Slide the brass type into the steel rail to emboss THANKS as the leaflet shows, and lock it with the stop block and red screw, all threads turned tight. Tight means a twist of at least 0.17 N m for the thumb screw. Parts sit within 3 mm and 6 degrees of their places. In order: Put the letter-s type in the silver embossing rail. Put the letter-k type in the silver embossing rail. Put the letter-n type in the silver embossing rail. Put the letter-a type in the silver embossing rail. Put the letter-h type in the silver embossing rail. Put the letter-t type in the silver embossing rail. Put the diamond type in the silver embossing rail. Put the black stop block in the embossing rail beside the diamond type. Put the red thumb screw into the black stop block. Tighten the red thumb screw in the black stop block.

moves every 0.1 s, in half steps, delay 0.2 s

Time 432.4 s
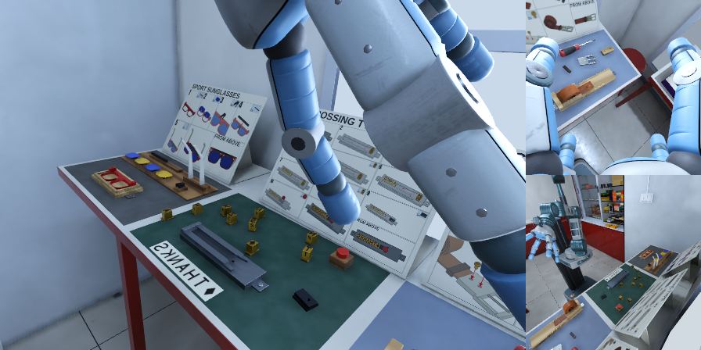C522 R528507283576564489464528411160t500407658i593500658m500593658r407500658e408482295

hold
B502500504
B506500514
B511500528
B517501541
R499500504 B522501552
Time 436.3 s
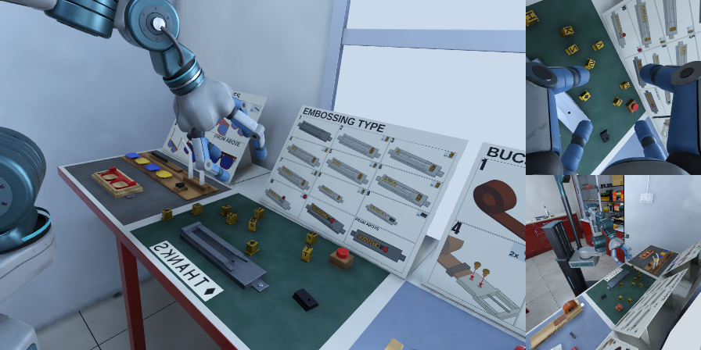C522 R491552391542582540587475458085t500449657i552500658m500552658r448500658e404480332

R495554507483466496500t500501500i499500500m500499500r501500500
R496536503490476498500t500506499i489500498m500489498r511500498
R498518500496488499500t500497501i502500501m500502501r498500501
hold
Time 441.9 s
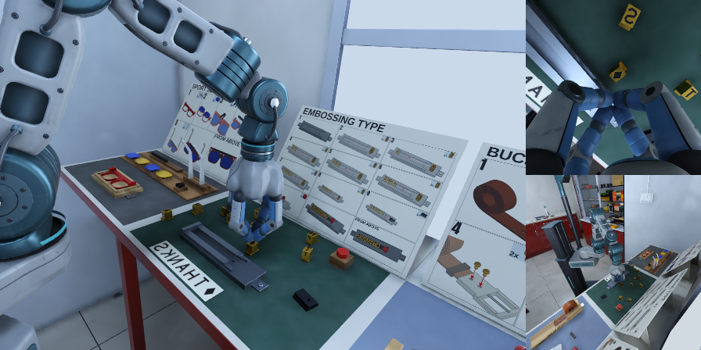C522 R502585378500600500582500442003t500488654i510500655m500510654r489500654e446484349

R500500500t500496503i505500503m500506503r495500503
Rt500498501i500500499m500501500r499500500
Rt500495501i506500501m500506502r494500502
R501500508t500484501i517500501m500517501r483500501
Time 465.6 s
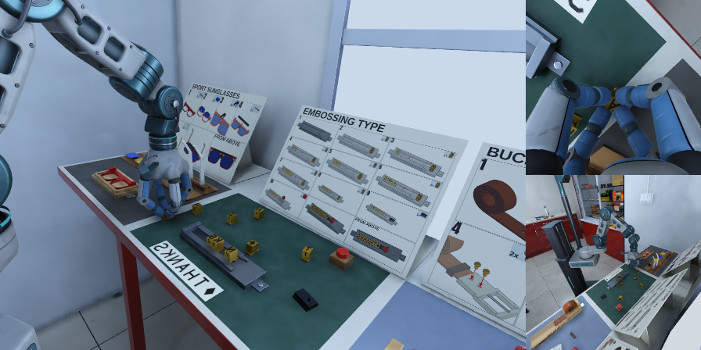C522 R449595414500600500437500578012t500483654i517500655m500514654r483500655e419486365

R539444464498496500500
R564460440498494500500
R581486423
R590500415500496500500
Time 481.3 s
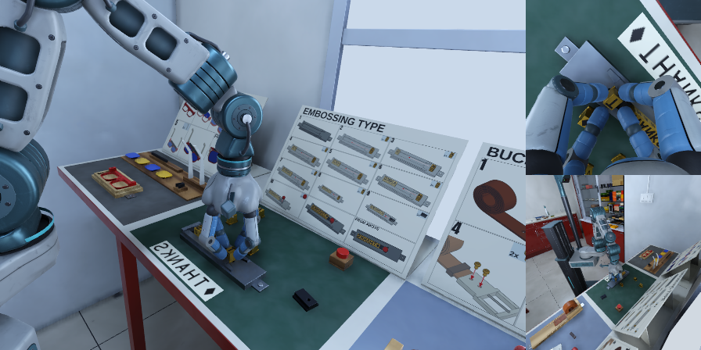C522 R492590374500600500429500570026t500477657i522500657m500522656r478500656e440483349

R538472539500490500500m500499500
R545490546500492500500m500497500
R539500541500494500500
R524502525
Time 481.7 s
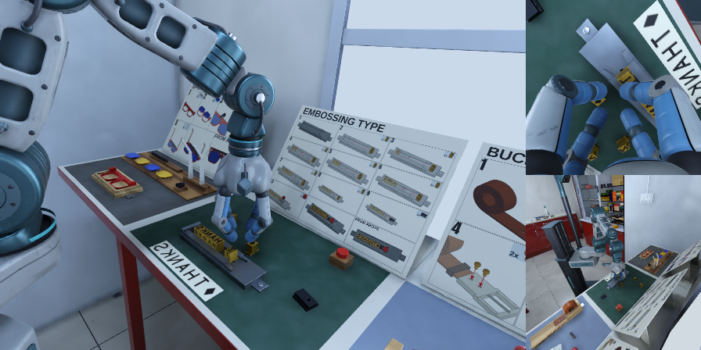C522 R499584382500600500425500566031t500476657i524500657m500526658r476500657e444484351

R510500511
hold
hold
hold
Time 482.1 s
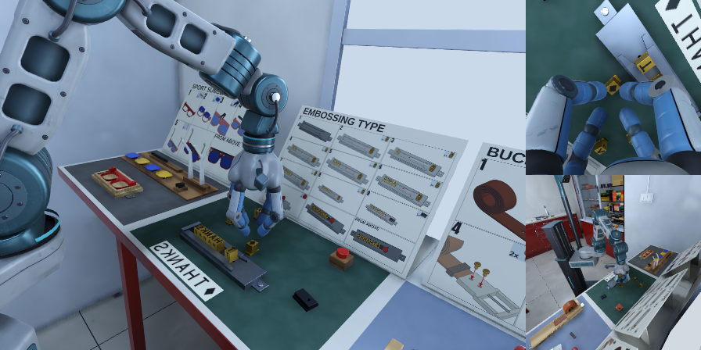C522 R502584385500600500424500565030t500476657i524500657m500525658r476500657e447486353

R500510500t500502499i497500499m500496498r503500499
R500522500t500506498i491500497m500490496r508500497
R500538500t500502499i496500499m500496499r503500499
R500546500t500505498i492500497m500492497r507500497
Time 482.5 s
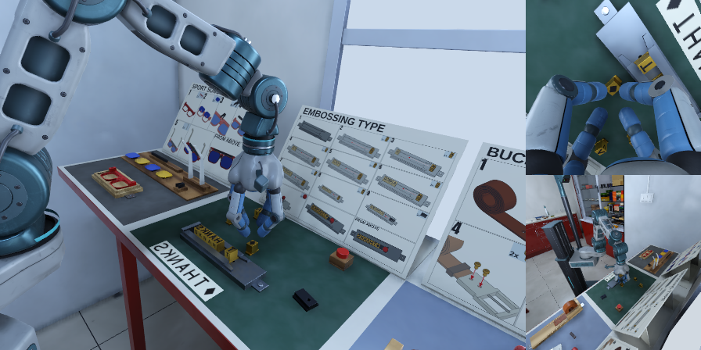C522 R502586385500600500424500565024t500478657i521500657m500521656r479500656e448486353

R500540500t500497501i505500502m500505502r496500502
R500526500t500502502i499500502m500500502r500500502
R500512500t500506502
R500506500t500504501i502500501m500497501r503500501
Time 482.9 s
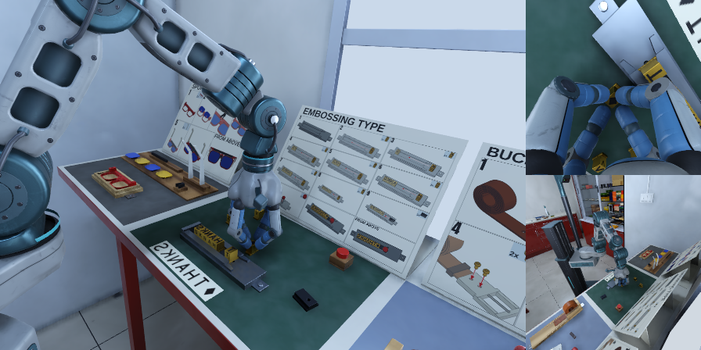C522 R502594385500600500424500565021t500479657i519500657m500519656r480500656e451488355

Rt500505500i503500500m500496500r504500500
Rt500501500i499500500m500498500r501500500
Rt500505497i492500497m500495497r505500497
Rt500507496i487500495m500490495r510500495
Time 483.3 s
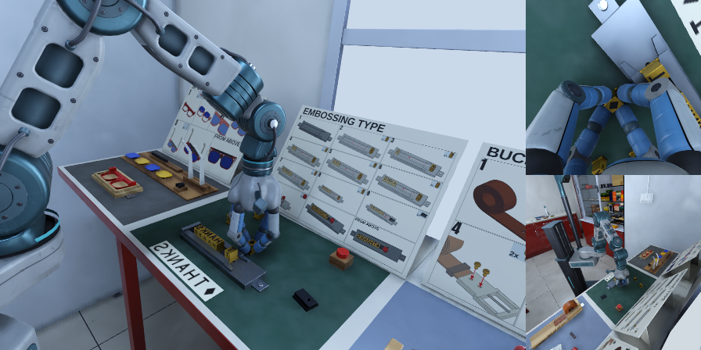C522 R502595385500600500424500565014t500484658i520500658m500517658r482500658e451488355

Rt500509495i486500493m500488493r512500493
Rt500508496i488500494
R500498500m500489494r511500494
R500486500r511500495
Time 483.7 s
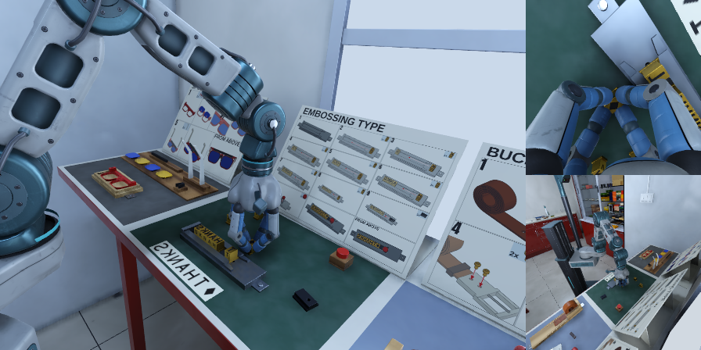C522 R502595385500600500424500565011t500486657i517500657m500516657r483500657e451488355

R499470494
R497456470500504500500
R495452440500508500500i487500494m500488494r512500494
R493470416500510500500t500509495i485500492m500486493r514500493
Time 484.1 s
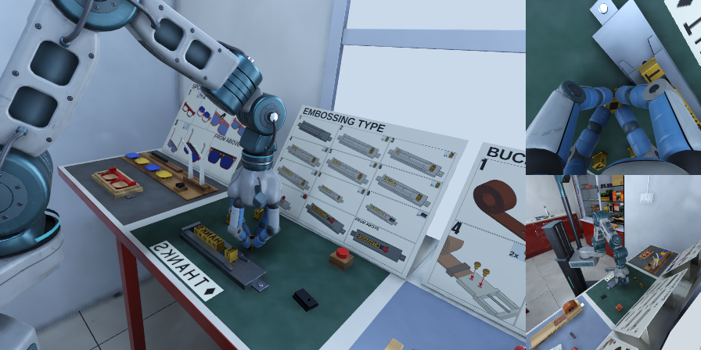C522 R502589383500600500424500565011t500486657i517500657m500516656r483500657e448486353

R491498412500508500500t500510495i484500492m500485492r515500492
R493518440500506502500t500511494i483500491m499484491r516500491
R498526472
R501518492m499484491r516500492
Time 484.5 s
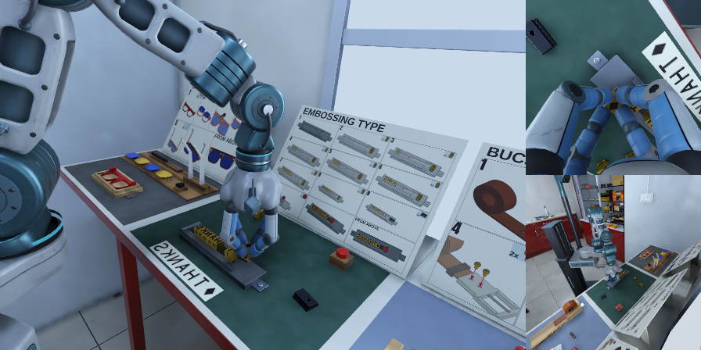C522 R500587367500600501429500570011t500486657i517500657m500516656r483500656e444482345

hold
R498500500
hold
hold
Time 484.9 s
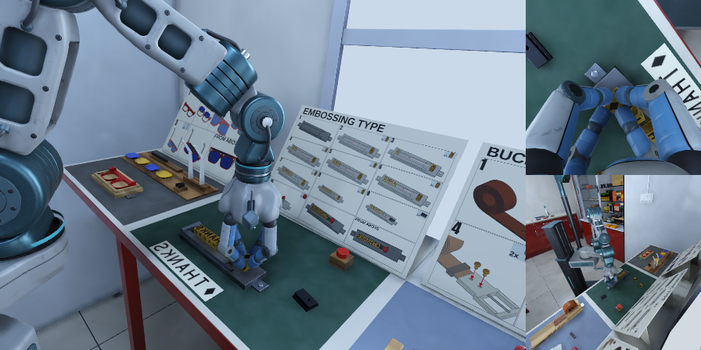C522 R500590366500600500429500570011t500486657i517500657m500516656r483500656e445483345

hold
R495508505
R490514512
R477510524
R466502531
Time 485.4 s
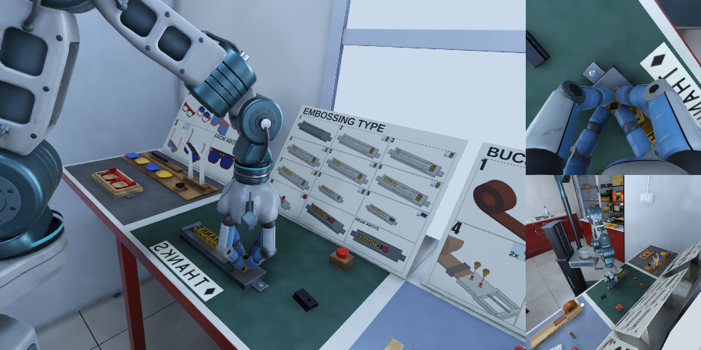C522 R500591366500600500429500570011t500486657i517500657m500516656r483500656e445483346

R466500531
R476500526t500508496i487500493m499488494r512500494
R486500514t500503499i495500498m500496498r504500498
R493500507t500499500i501500500m500501500r499500500
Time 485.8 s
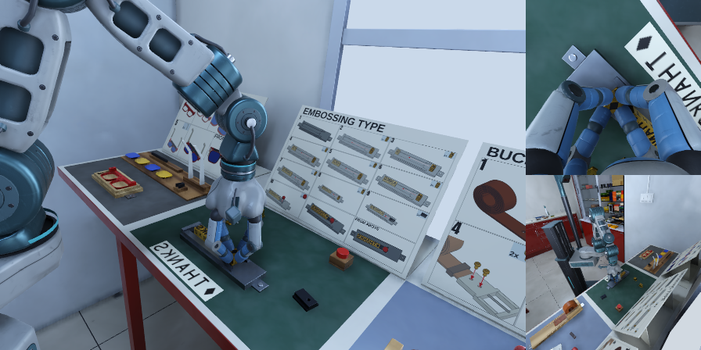C522 R493592373500600500429500570011t500486657i517500657m500516656r483500656e441483348

Rt500497500i503500500m500503500r497500500
Rt500495500i505500500m500505500r495500500
hold
Rt500498500i502500500m500505501r499500500
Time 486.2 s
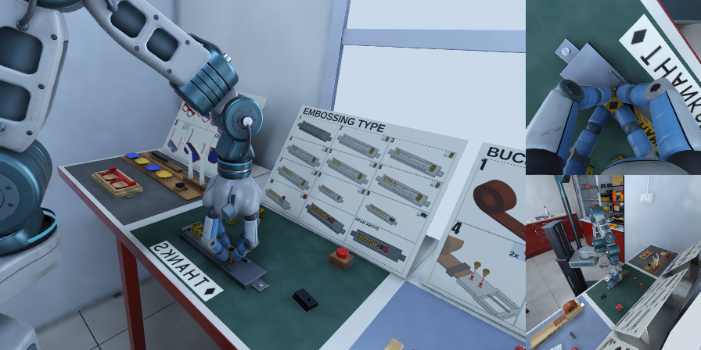C522 R492592374500600500429500570016t500482657i520500657m500517656r480500657e441483348

Rr501500500
R498498500t500494500i504500500m500510501r496500500
R498484500t500487500i511500500m500519501r489500500
R506470497500502500500t500488500m500521501
R535468478500508500500m500518501
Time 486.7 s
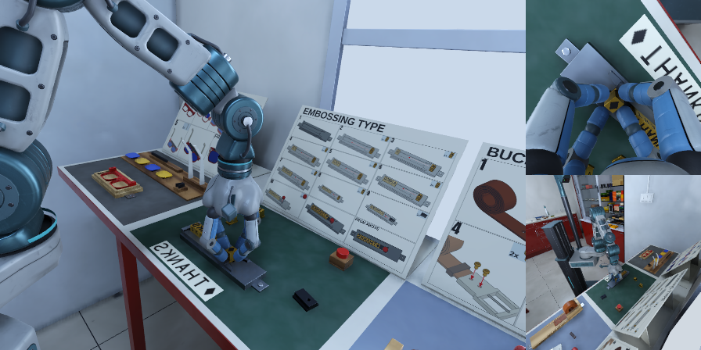C522 R492591374500600500429500570027t500477657i524500657m500523656r476500657e440482348

R568474457500512500500m500504501r496500501
R596488441500516500500m500495500e559514487
R605500433500516500500i501500500m500493500
R603506434498516500500m500495500
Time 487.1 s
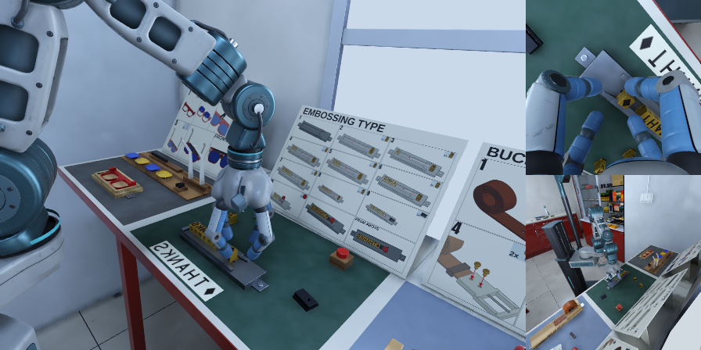C522 R502585368500600500433500574054t500467657i533500657m500540657r467500657e446483345

R596504439500514500500
R570502455500510498500
R542502473500506498500
R519502489
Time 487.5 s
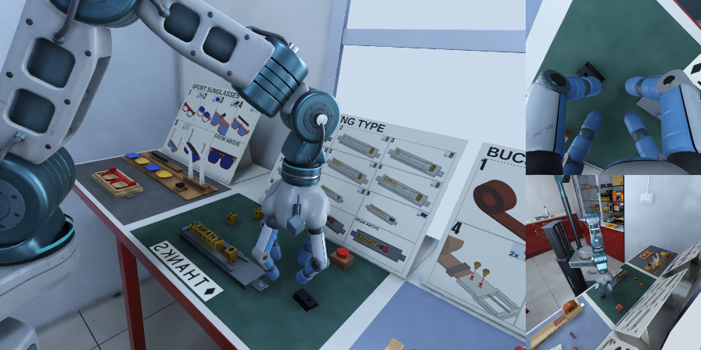C522 R523586354499600500442499581048t500467657i533500657m500534657r466500658e462487341

hold
hold
hold
R500510500
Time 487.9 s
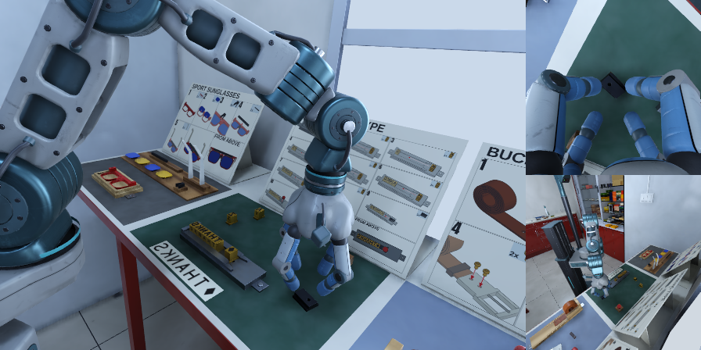C522 R527586352500600500443500582048t500467657i533500657m500534657r466500658e464488340

R500522500
R500538500
R500546500
R500540500
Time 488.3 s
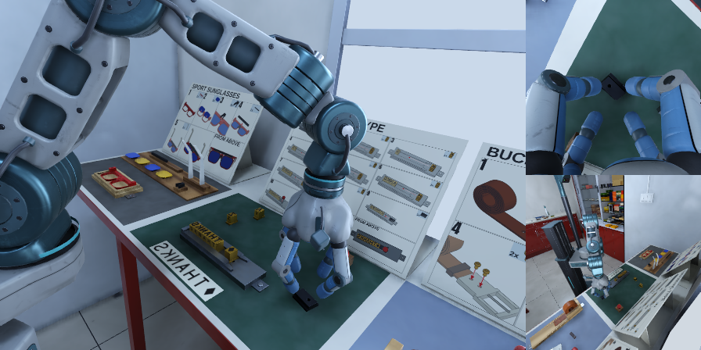C522 R527589352500600500443500582048t500467657i534500657m500534657r466500658e465489341

R500526500t500505500i494500500m500494500r507500499
R498514500t500511500i488500500m500488500r512500499
Rt500506500i494500500m500494500r506500500
Rt500501499i496500498m500496498r504500498
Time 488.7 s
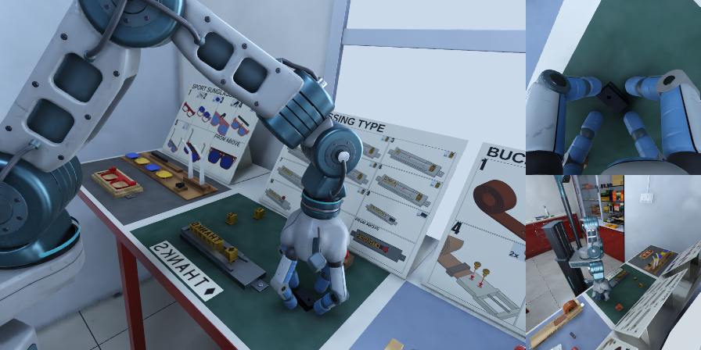C522 R527597352500600500443500582042t500470657i531500657m500531657r470500657e468491341

R500502500500502500500t500503498i495500497m500493496r505500497
R500502500t500503498
Rt500506498i494500498m500492497r506500498
hold
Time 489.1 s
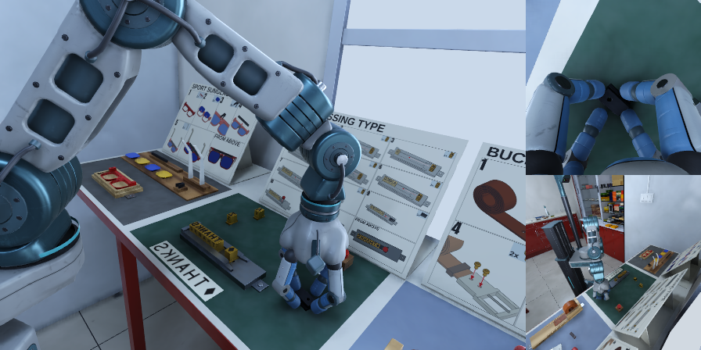C522 R527597352500600500444500583035t500473657i523500655m500527657r477500655e468491341

Ri498500499
hold
hold
hold
R500488500500498500500
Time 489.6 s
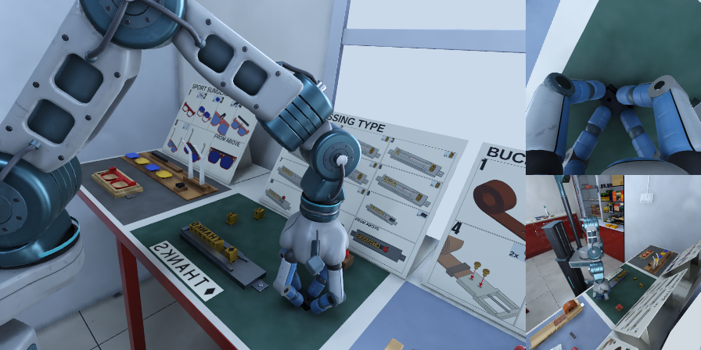C522 R527597352500600500444500583034t500473657i519500654m500527657r482500654e468491341

R496474503500496500500
R479456509500492500500
R457450521500488500500
R430464535500486500500
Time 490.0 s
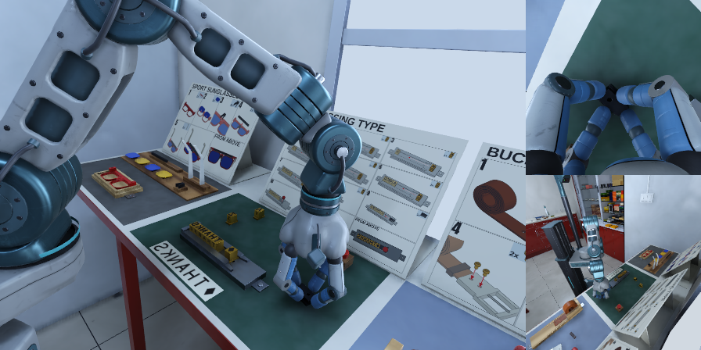C522 R525592353500600500441500581034t500474657i519500654m500527657r482500654e464489341

R410486546500484500500
R410502546500484500500
R423510538500486502500
R453518521500490502500
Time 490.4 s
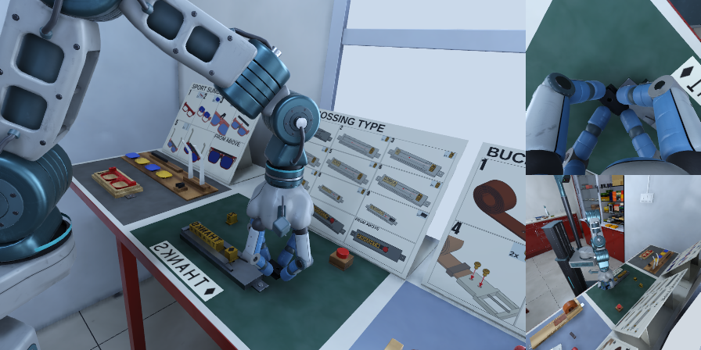C522 R510588360501600500434500575034t500474657i519500654m500527657r482500654e453485343

R479524509
R494516503
hold
R500500500500498500500
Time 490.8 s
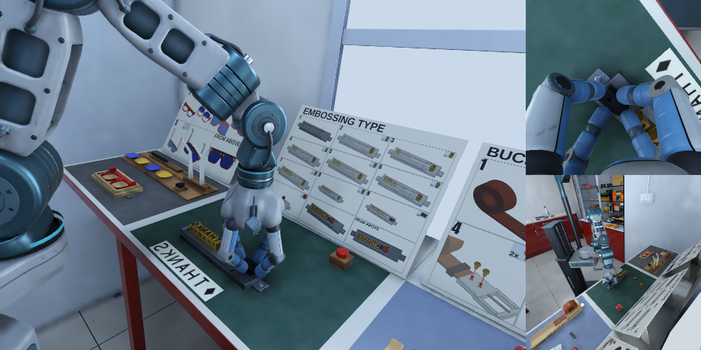C522 R502592364500600500429500571034t500474657i519500654m500527657r482500654e447483345

hold
hold
R500506500
R500512502
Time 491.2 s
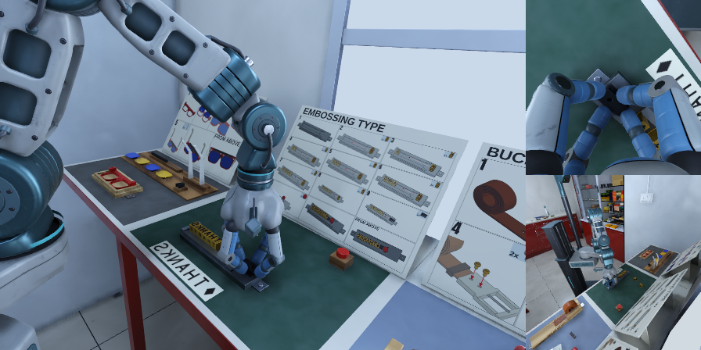C522 R502592364500600500429500570034t500474657i519500654m500527657r482500654e447484346

R497512507
R493506507t500504499m500494498
R493504507t500501500m500498500
Rt500499500i501500500m500502500r499500500
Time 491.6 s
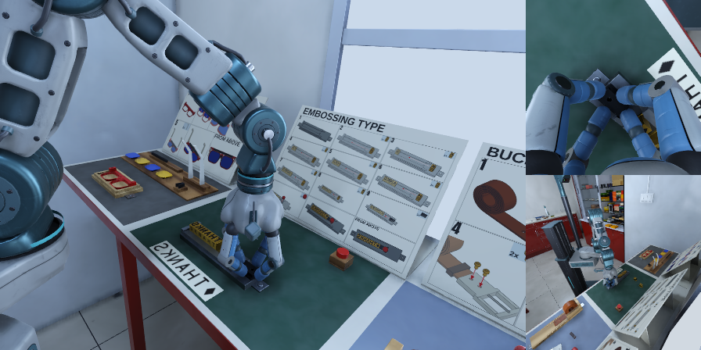C522 R501594365500600500429500570034t500473657i519500654m500526656r482500654e448484346

Rt500497499i504500500m500504500r496500500
R498500500500500502500
R500496498510500511500
R503492495519502519500
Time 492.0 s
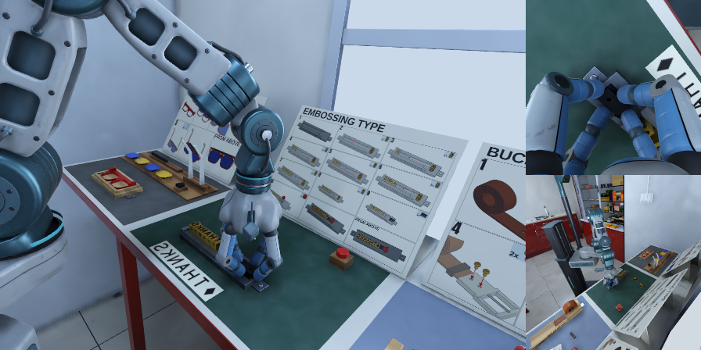C522 R501594366499600501429499570040t500470656i521500654m500529656r479500654e448484346

R507488493527502528500i502500501r497500501
R507486493533500533500t500500501i505500502m500501501r494500502
R507486493536500535500t500499501i507500503r493500503
R505488493533500533500i506500503r494500503
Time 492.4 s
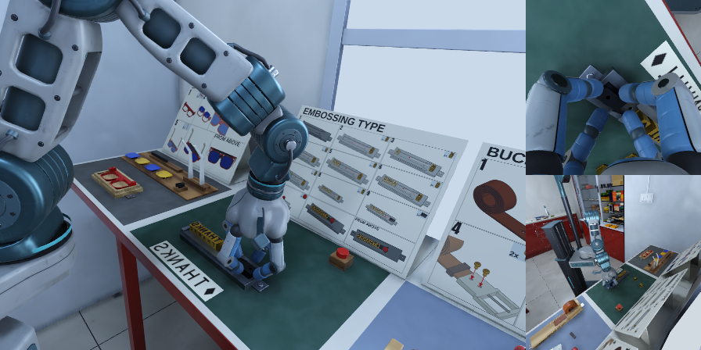C522 R501592366482597518432474568042t500470657i524500655m500530657r476500655e458486339

R494492503522500523500i505500502r495500502
R482496517
R472500527504500501500
R470500529
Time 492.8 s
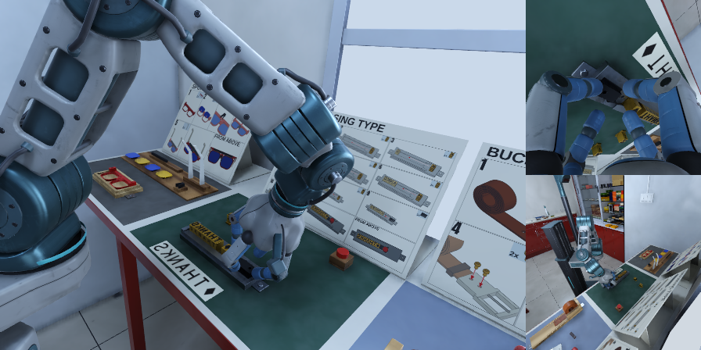C522 R499590367467589532437454563043t500469657i530500657m500531657r470500657e468489333

R473500524
R477500522
R482500517
R488500512
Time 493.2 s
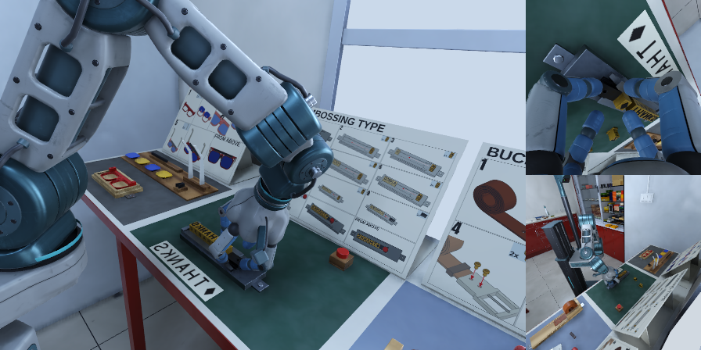C522 R494590372467588533437453562043t500469657i531500657m500531657r469500657e464488336

hold
hold
hold
R504488497
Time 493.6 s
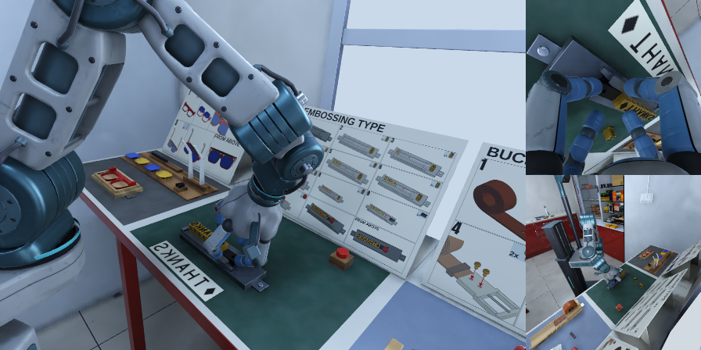C522 R492590374467588533437453562044t500468657i531500657m500531657r469500657e463487337

R509476495i499500500m500499500r501500500
R527462494495498493500t500503499i495500498m500495498r505500498
R548458497488494486500t500506498i490500497m500490497r510500497
R578470506485494482500t500501500i499500500m500499500r501500500
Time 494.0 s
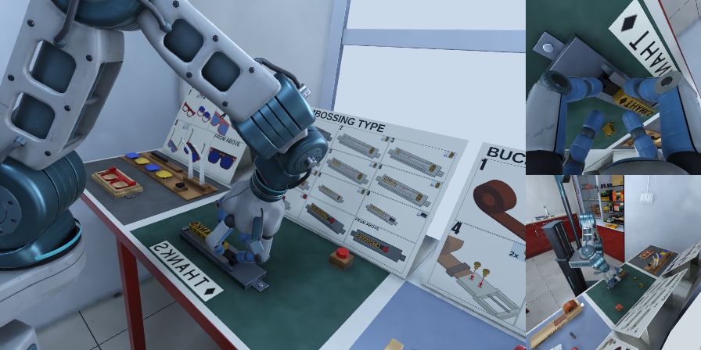C522 R494587373467589533437454562043t500469657i531500657m500531657r469500657e463487336

R603490515483494480500t500502499i497500499m500497499r503500499
R616500517483492478500t500498501i502500501m500502501r498500501
R614500519483492478500t500502500i496500499m500496499r504500499
R614498519483494478500t500504499i494500498m500494498r506500498
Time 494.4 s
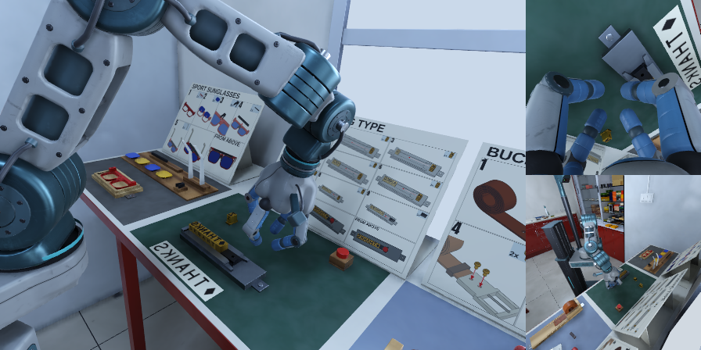C522 R512582374478595521429470563034t500472656i525500656m500525656r475500656e465488339

R614500519483494478500t500501501i502500502m500502502r498500502
R604502519483494478500t500500501i500500501m500500501r500500501
R590500517485494482500t500498501i505500502m500505502r495500502
R563500513490496485500
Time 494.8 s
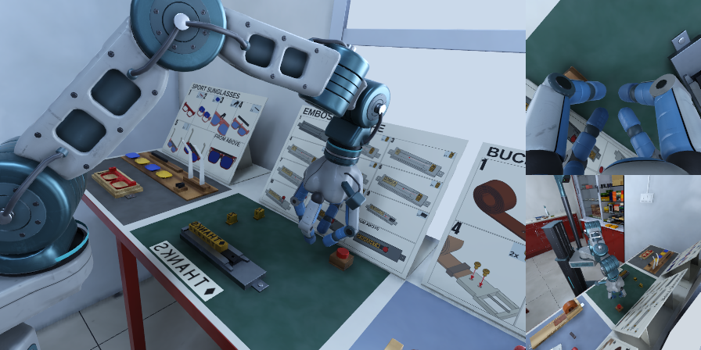C522 R539582378493600506422491562032t500473657i524500656m500524657r476500657e479499347

R539502506495498491500
R519500503497498494500
hold
hold
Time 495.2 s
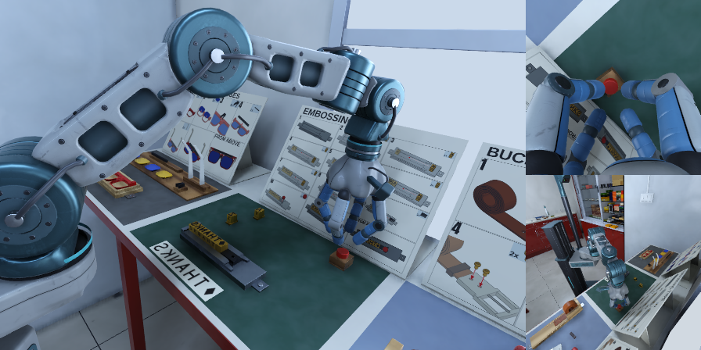C522 R548582379499600501420499560035t500473657i527500657m500527657r473500657e484504350

R498500500500500498500
hold
hold
R500510500e499508506
